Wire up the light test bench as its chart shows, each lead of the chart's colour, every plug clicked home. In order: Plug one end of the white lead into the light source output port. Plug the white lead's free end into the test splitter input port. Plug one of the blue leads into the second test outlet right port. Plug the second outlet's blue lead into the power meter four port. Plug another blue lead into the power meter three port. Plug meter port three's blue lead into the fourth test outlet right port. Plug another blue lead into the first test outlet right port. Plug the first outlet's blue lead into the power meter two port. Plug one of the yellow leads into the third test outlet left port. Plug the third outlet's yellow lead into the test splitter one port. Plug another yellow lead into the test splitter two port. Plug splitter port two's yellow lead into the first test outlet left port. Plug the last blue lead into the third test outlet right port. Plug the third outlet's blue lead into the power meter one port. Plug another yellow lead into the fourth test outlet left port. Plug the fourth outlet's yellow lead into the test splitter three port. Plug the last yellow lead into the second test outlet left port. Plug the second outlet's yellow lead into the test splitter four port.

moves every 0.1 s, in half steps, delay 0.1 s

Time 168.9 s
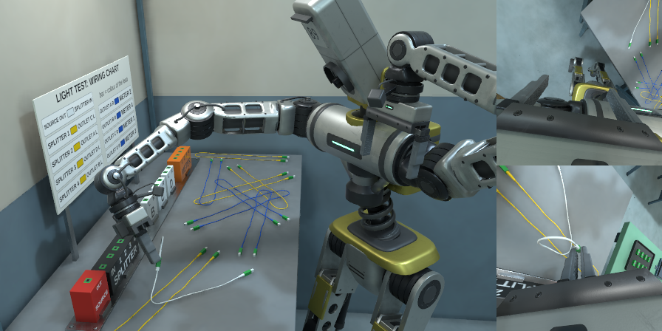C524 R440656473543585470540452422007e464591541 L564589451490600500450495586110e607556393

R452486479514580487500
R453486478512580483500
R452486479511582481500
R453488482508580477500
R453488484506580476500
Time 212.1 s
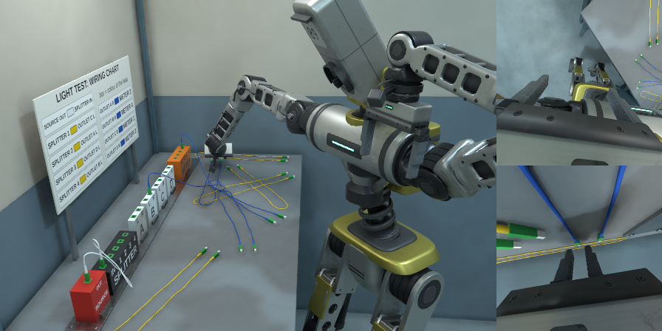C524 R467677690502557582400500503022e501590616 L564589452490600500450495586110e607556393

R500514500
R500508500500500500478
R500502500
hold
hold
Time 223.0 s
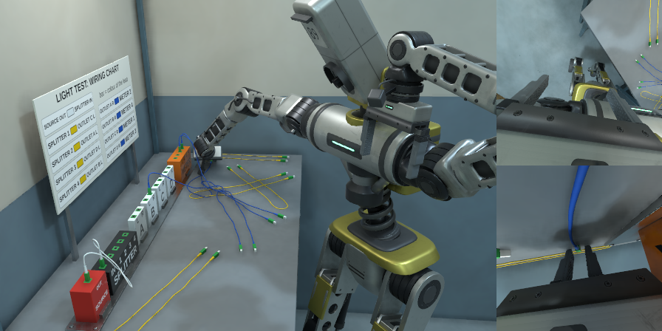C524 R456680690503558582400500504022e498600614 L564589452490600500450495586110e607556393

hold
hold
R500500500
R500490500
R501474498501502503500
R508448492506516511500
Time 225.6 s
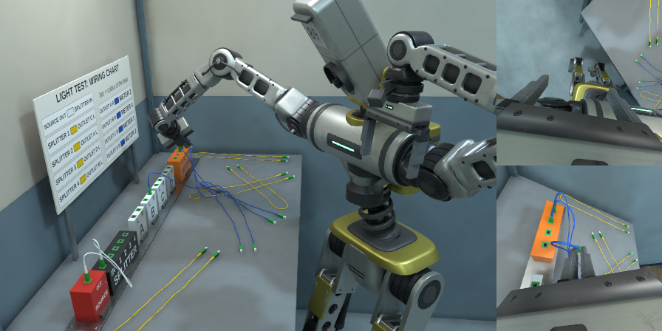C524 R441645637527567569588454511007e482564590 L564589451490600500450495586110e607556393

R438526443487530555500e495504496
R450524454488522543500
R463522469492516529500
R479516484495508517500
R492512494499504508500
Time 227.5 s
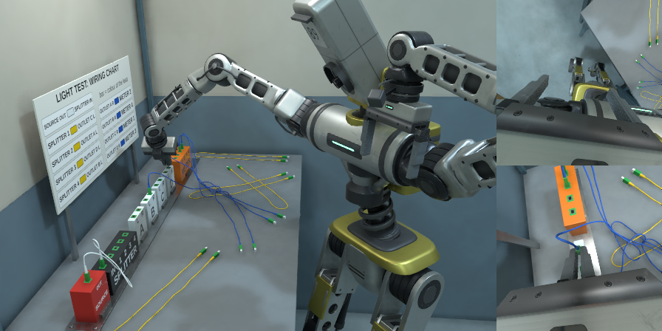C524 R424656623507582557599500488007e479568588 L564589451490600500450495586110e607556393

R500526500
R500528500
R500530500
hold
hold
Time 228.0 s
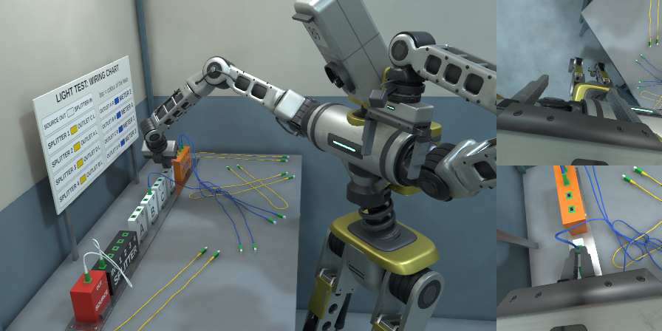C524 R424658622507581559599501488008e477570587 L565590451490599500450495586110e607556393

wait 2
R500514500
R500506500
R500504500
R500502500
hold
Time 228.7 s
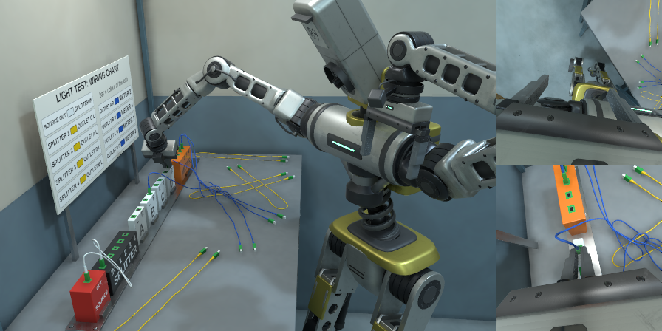C524 R424658623507581558599500488007e478570587 L564590451490600500450495586110e607556393

hold
hold
R500502500498500499523
hold
hold
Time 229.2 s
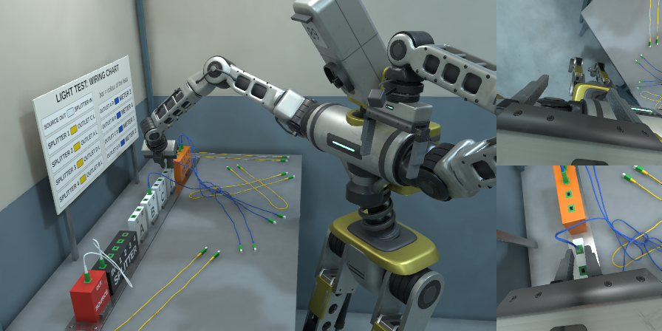C524 R424658622507582557599500488031e478570588 L564589451490600500450495586110e607556393

hold
R500494496
R497482486
R506468470495500502500
R521456452486500503500e532450507
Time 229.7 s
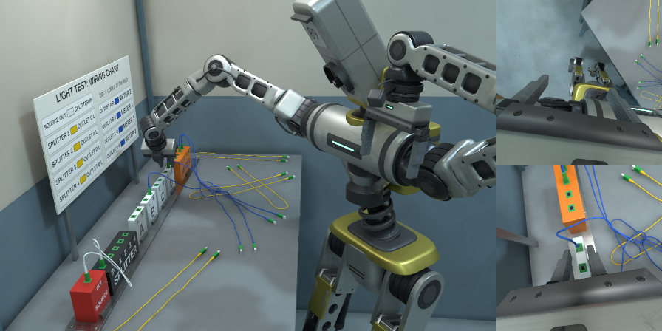C524 R424656620507582556599500488030e478569588 L564589451490600500450495586110e607556393

R540462439474502504500e549444523
R555482428462504507500e563456545
R564502423453506508500e573470558
R568512418448506508500e574482556
R570514415450508509500
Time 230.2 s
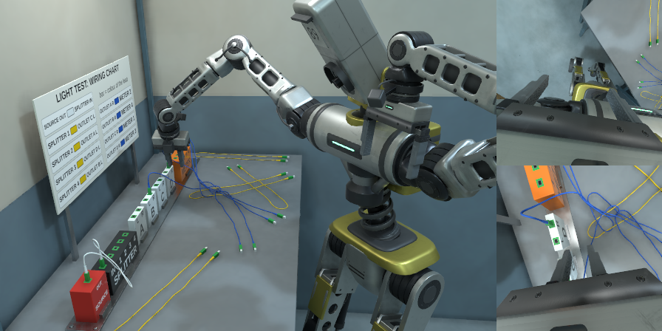C524 R435650605503595532599502485030e492557596 L564589451490600500450495586110e607556393

R569516412450508509500
R567518411450506511500
R565520410450504511500
R566520409452504510500
R566520409454502511500
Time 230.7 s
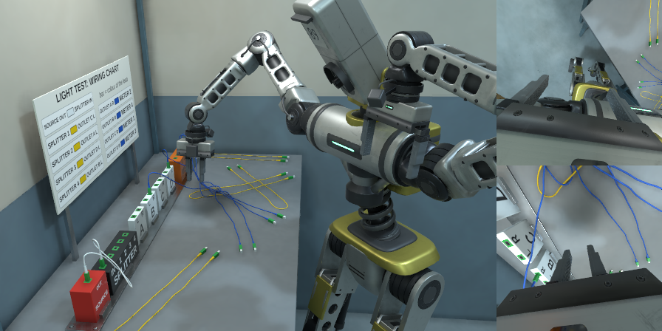C524 R455655579493598482597503478030e511556608 L564589451490600500450495586110e607556393

R564520408454500511500
R563522405454498511500
R561522404455494509500
R560522406457492508500
R560524406460488507500
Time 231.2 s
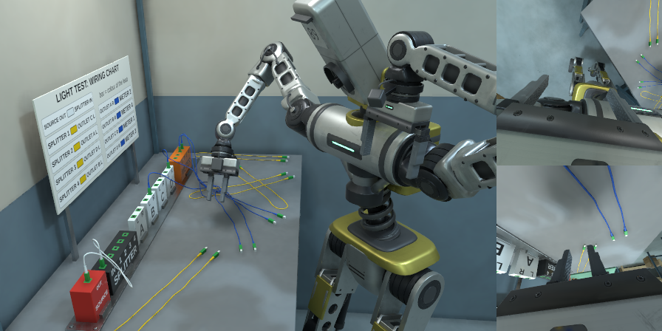C524 R472661553485581443598503478030e521566617 L564589451490600500450495586110e607556393

R559526408461482505500
R555526413467476501500
R548528419473468497500
R539528434482466497500
R529526454490470498500
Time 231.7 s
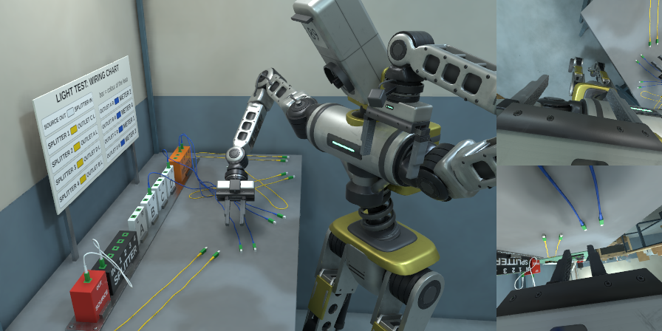C524 R487668530499559419600501499030e517587622 L564589451490600500450495586110e607556393

R518522473496480498500
R509516489
R502510496
R500504500
hold
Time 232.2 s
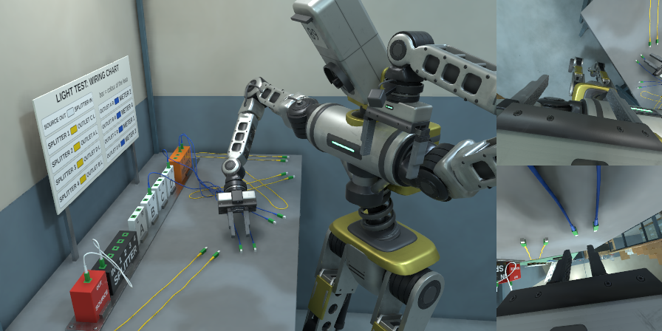C524 R490672524509557418599500511030e507594619 L564589451490600500450495586110e607556393

hold
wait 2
R500518500502498501492
R500536500
R498540499
R497532501
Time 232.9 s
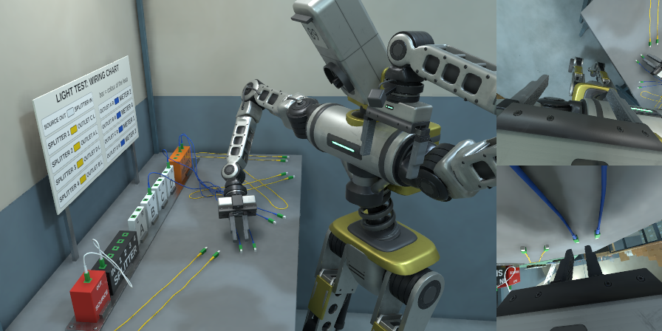C524 R490677525510557419599500512022e505595618 L564589451490600500450495586110e607556393

R500520500
R500510500501500498478
hold
hold
hold
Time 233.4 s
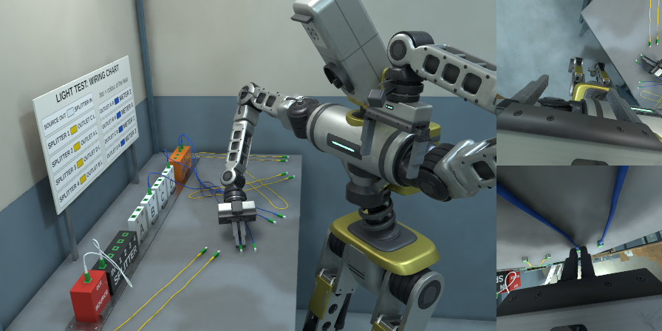C524 R490681524510557419599499512007e502597616 L564589451490600500450495586110e607556393

R500500500
R500492500
R497478501499498502500
R486460503499490502500
R469448506504480502500
R445450511515474500500
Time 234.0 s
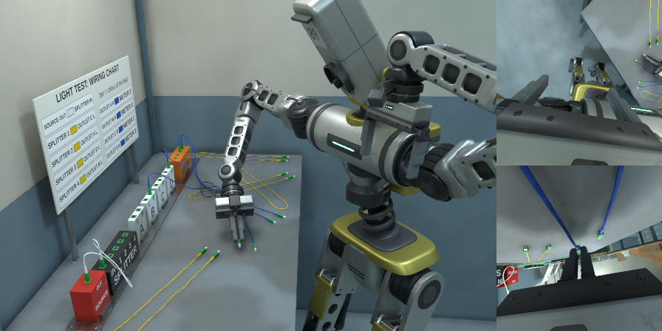C524 R488674525513558419599500517007e504596618 L564589451490600500450495586110e607556393

R426456516525472502500
R414462517535480504500
R409464519543492508500
R409466519549500508500
R411468520551504509500
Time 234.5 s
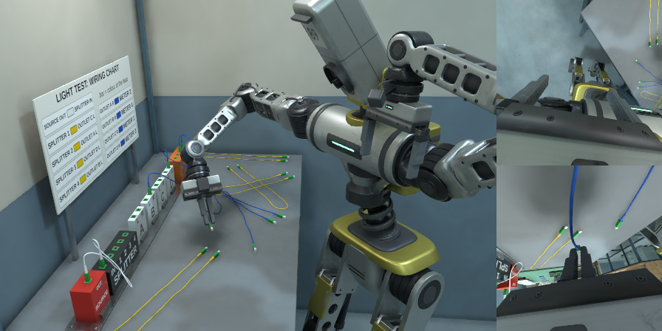C524 R466663530523579443594496532007e498596614 L564589451490600500450495586110e607556393

R413470519552508510500
R415472520552512510500
R418472519555514509500e434496436
R420474520556514507500
R420476520556516507500
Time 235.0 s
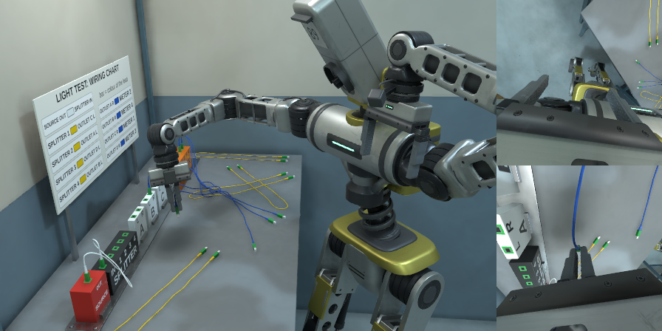C524 R443655535513598486598490520007e482598601 L564589452490600500450495586110e607556393

R423480521558516508500
R427484523559516506500
R430488522559518506500
R437494521555518509500
R446500518550516511500
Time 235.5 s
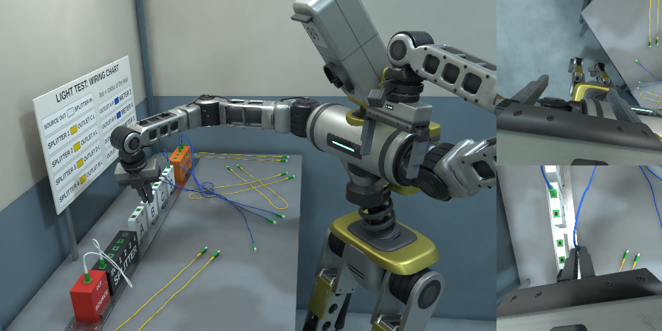C524 R425650541510595531599490499007e468596577 L564589451490600500450495586110e607556393

R458510517537510510500
R470518513525506508500
R483520508513502506500
R492516503506500502500
hold
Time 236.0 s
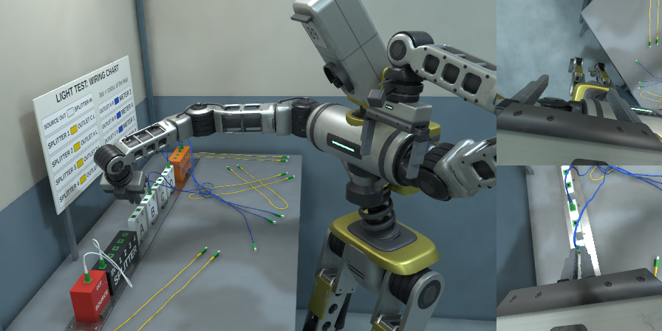C524 R414652544507582557599500488007e464598561 L564589451490600500450495586110e607556393

hold
hold
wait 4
R502506501
R504510502
R504510502
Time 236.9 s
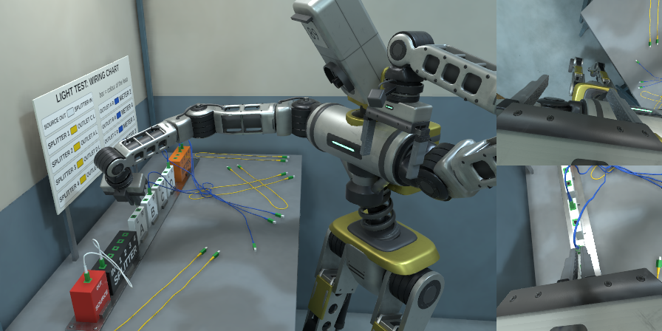C524 R414654544507582557599500488007e463598561 L564589451490600500450495586110e607556393

R502508501
R500512500
R500514500e498502495
R500520500e500502496
R500526500
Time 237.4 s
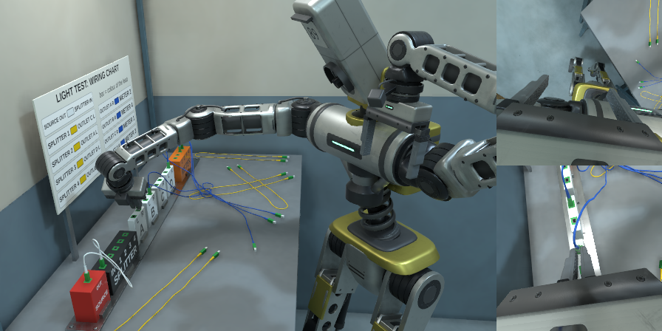C524 R415656545507581558599500488007e464599561 L564589451490600500450495586110e607556393

R500530500
R500530500
R500524500
hold
hold
hold
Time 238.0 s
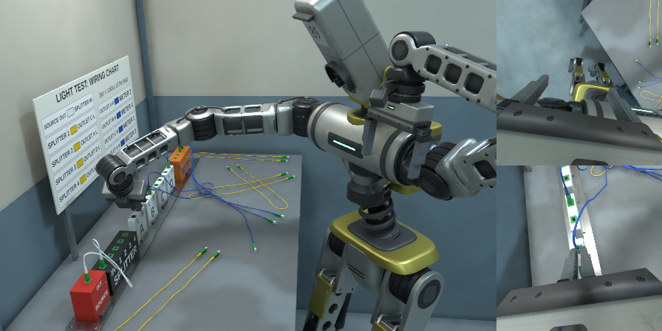C524 R415658545506581559599501488007e463600559 L565590451490599500450495586110e607556393

R500514500
R500506500
R500504500
hold
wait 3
R501504498498500499523
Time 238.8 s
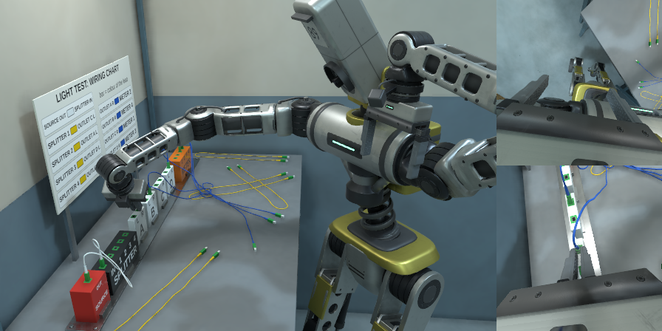C524 R415658545507581558599500488007e464600560 L564589451490600500450495586110e607556393

hold
R500502500
hold
R500492496
R497480486
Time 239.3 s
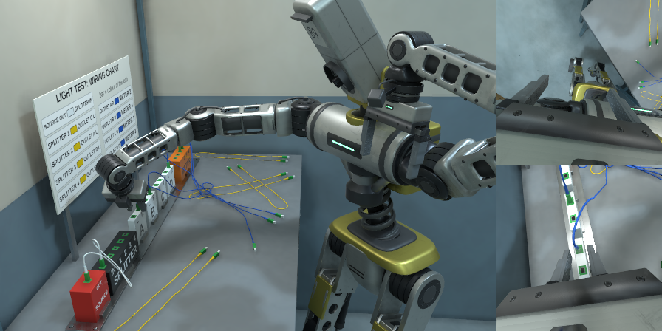C524 R415658545507582557599500488030e464600560 L564589451490600500450495586110e607556393

R506468470494498499500
R523460458478492499500
R542470453463486499500
R562490453450482496500e517490586
R577510457441482494500
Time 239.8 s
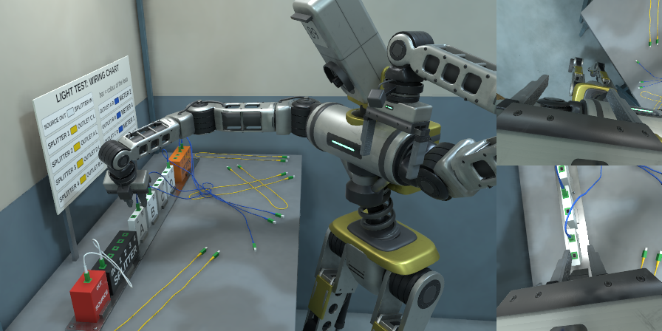C524 R419651536504589545600498494030e464596565 L564589451490600500450495586110e607556393

R588518462439482491500
R597522468439484489500
R603528473441486490500
R607530479442488488500
R611528485445490487500
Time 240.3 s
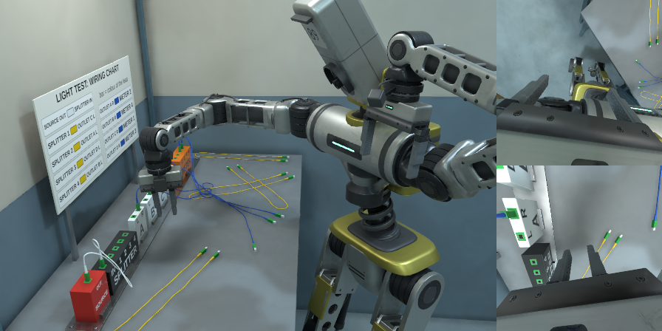C524 R443655526507600493599494512030e475599592 L564589451490600500450495586110e607556393

R615528491446494488500
R618528494448496489500
R618528499449500491500
R619530501451504492500
R614530504457508494500
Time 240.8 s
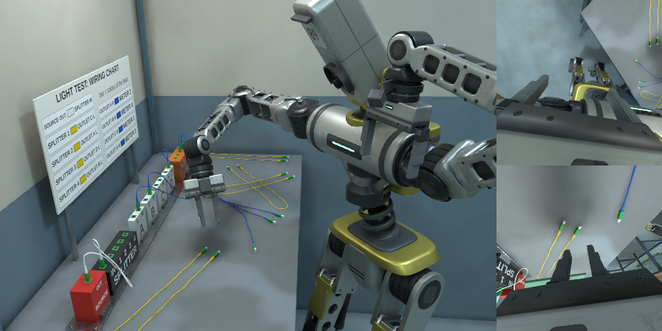C524 R473662524517584449598493521030e496597613 L564589451490600500450495586110e607556393

R602530505463514499500
R583530505472516503500e546486520
R557528505485514504500e528498512
R532522503492510503500e508504501
R516518503
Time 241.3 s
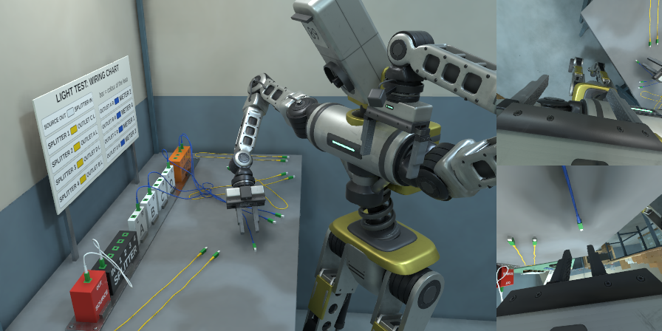C524 R497670524509565425599499511030e511591620 L564589452490600500450495586110e607556393

R506510501
R502504501500500500500
hold
hold
hold
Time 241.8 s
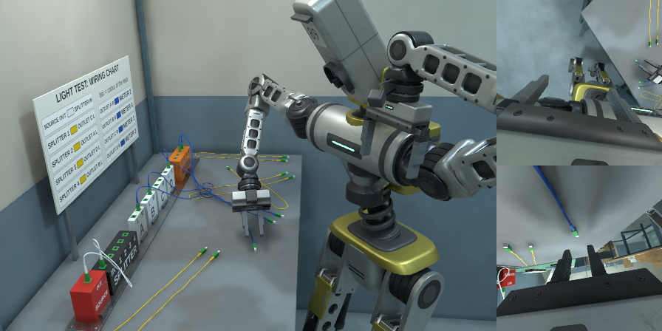C524 R500672525507564424600500509030e510591620 L564589451490600500450495586110e607556393

hold
R498518504500494500492
R499534508500490500500
R499538506
R498532504
R499520502
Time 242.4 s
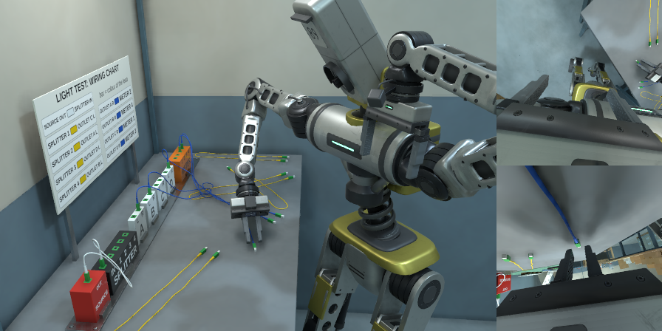C524 R499679526511564424599500513022e507594619 L564589451490600500450495586110e607556393

R500510500500500500478
hold
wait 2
R500500500
R500490500
R498476506
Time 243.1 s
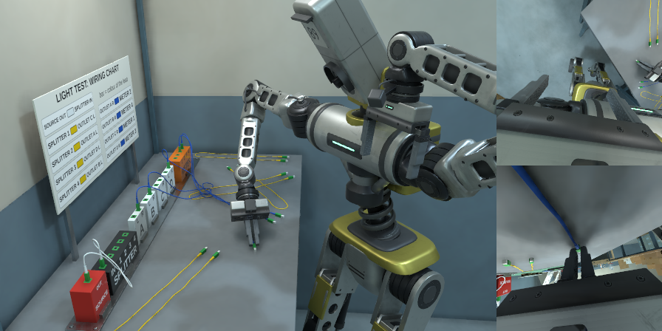C524 R499681526511564424599500513007e506596618 L564589451490600500450495586110e607556393

R489456530505506498500
R476444560511512494500
R464444587518516493500
R455450603522518494500
R452458612526516496500
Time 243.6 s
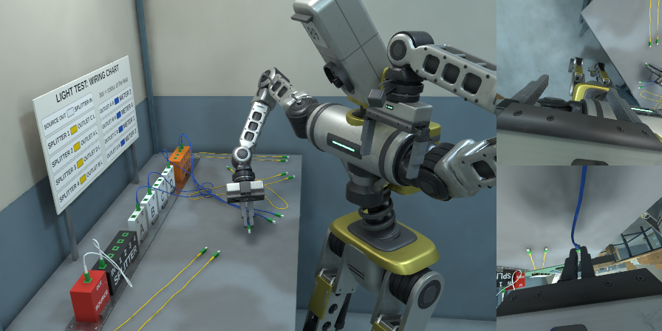C524 R495669538507570429600496506007e522585623 L564589451490600500450495586110e607556393

R451460614527510499500e562464498
R449462613527508499500e545474496
R449464613528506501500e529474493
R449466613529504504500e516478494
R446466614529502504500
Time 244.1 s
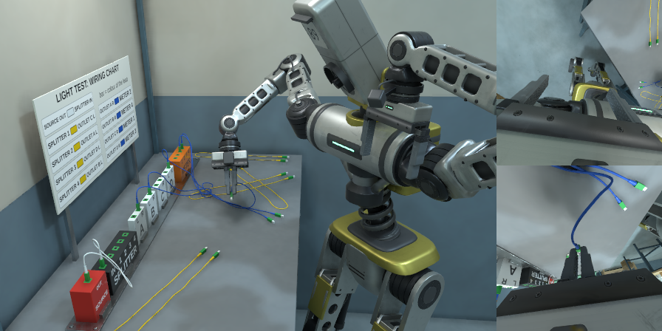C524 R482658568502585447600494494007e537575623 L564590451490600500450495586110e607556393

R444468613531502505500
R444470613533502505500
R444472613534500506500
R443474612535500504500
R442476610537500505500
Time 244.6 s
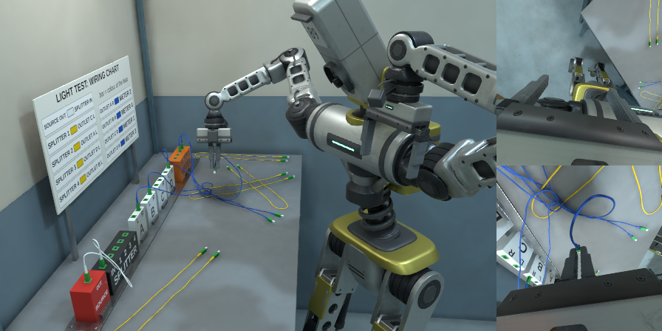C524 R467649599497596474600501492007e535570621 L564589451490600500450495586110e607556393

R438478608538500508500
R436480607541500507500
R437484606545500506500e454508495
R434492602548500505500e449512493
R430498596549502504500
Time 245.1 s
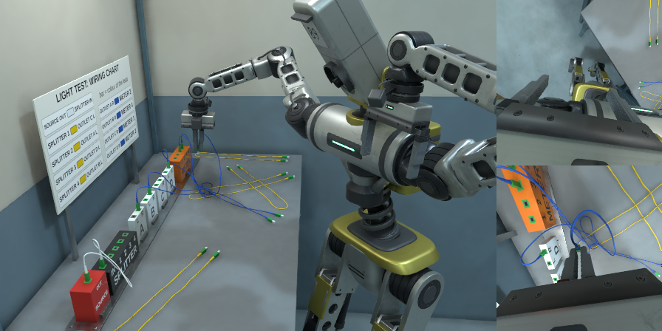C524 R451643628493599510599508493007e524570620 L564589451490600500450495586110e607556393

R430508587552504501500
R430518576554506497500
R439528556549508488500
R449536537540510483500
R466540522528510486500
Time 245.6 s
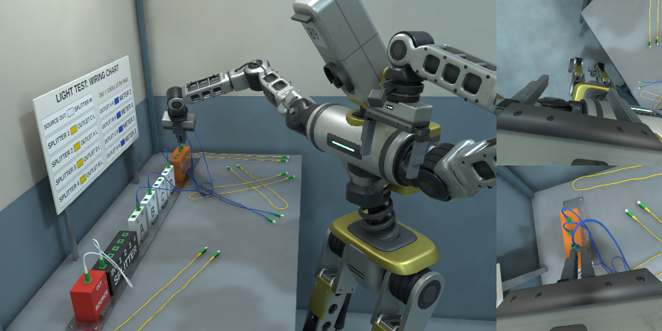C524 R433645650497585552599508492007e504581616 L564589451490599500450495586110e607556393

R480536511516506489500
R490524502508502492500
R494516498
hold
hold
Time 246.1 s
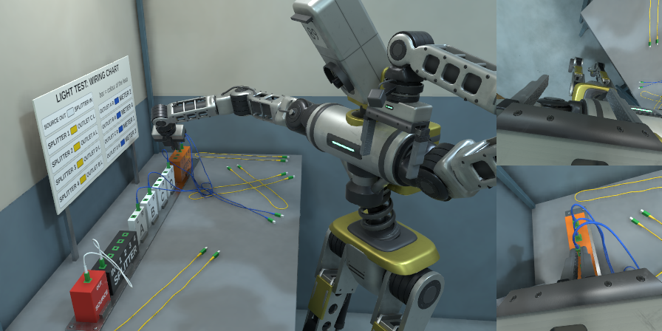C524 R428652653508577564599500487007e494599612 L564589451490600500450495586110e607556393

hold
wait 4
R502504501
R504508502
R504510502
R500510500
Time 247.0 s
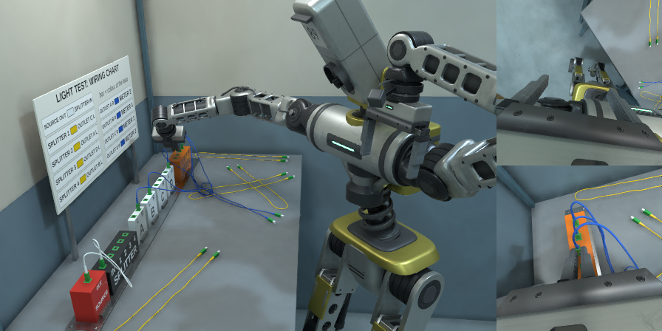C524 R428654653508577564599500488007e495599612 L564589451490600500450495586110e607556393

R498512499
R498514499
R500520500
R500526500
R500528500
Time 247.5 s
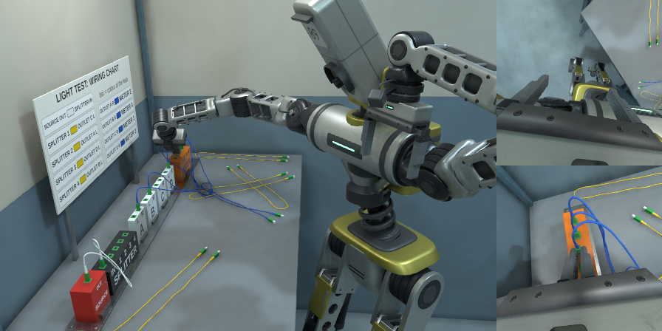C524 R428656653508576564599500488007e494600612 L564589451490600500450495586110e607556393

R500526500
R500526500
hold
hold
R500524500
R500516500
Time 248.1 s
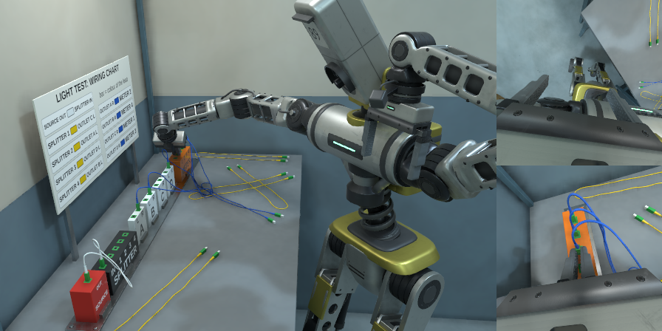C524 R428657653508575565599501488007e494601611 L565590451490599500450495586110e607556393

R500508500
R500506500
hold
hold
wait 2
R500506500498500499523
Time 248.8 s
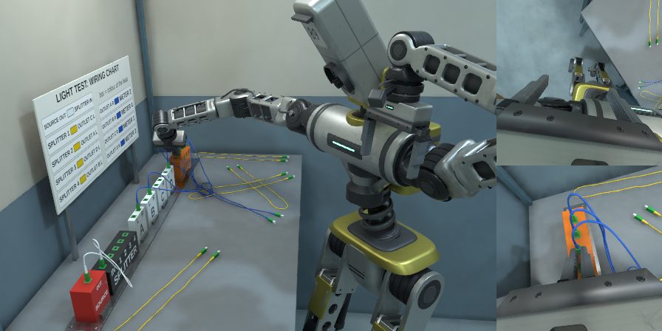C524 R428657653508576564599500488007e494600612 L564589451490600500450495586110e607556393

hold
hold
R502500501
R500494496
R497482486
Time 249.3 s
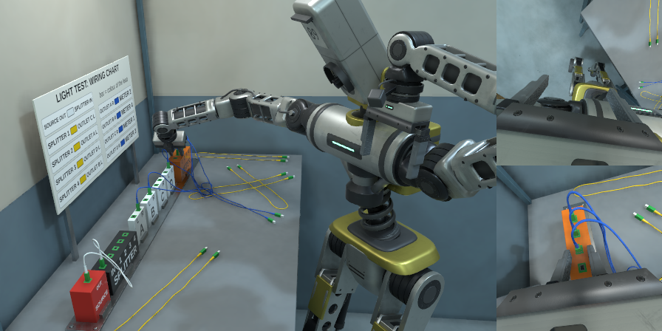C524 R429658653508577564599500488030e494600611 L564589451490600500450495586110e607556393

R504466476493496495500
R518450469482486486500
R534450471469476476500
R549462478459466465500
R563476486455462459500
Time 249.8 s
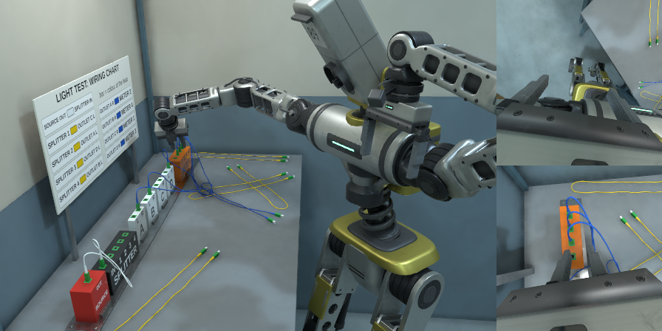C524 R433648647511585552599486502030e497592614 L564589451490600500450495586110e607556393

R576482490454460456500
R590486493457460458500
R601492498461460459500
R610500502464460458500
R616508509467458460500
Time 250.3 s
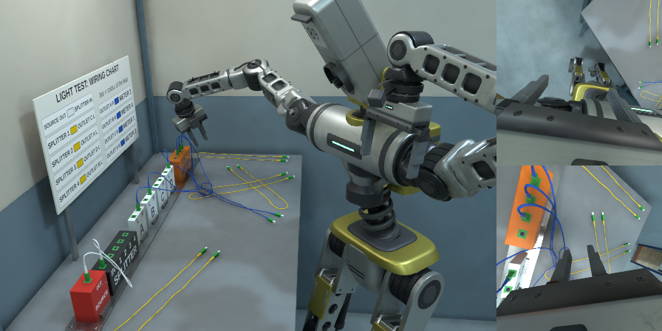C524 R453644645530592527582461543030e506578616 L564589451490600500450495586110e607556393

R619514512471458461500
R620520515474458465500
R619526517473456467500
R618532519475454467500
R616538520475454467500
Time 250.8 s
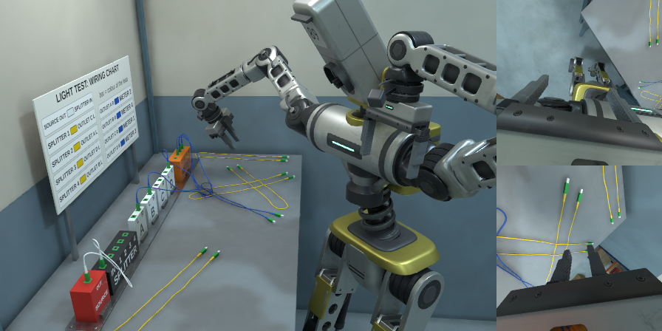C524 R488649648553583519537457582030e517569618 L564589451490600500450495586110e607556393

R614542519475452467500
R609546515474448465500e514500504
R604548512473446462500e503506503
R591550507473446462500e488514503
R579550504473446462500e480518502
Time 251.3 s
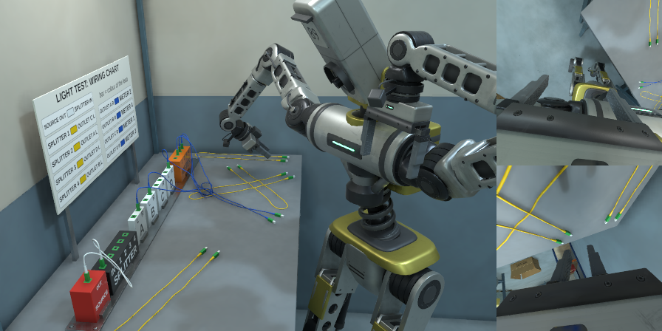C524 R518661652567568529483476596030e522567618 L564589451490600500450495586110e607556393

R561544500478454466500
R542538499485466474500
R525530498489480484500
R512520498494490493500
R502510501
